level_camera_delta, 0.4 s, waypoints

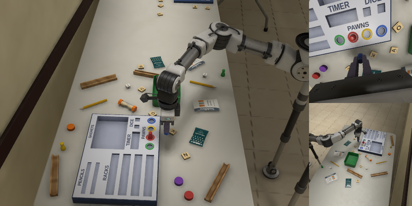R 51 978 898, 0 100 0, 2 0 100, 13. Base. Camera 1056, 0 69 73, 100 -1 0

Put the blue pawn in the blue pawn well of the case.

R449492570500500500487 B500500500
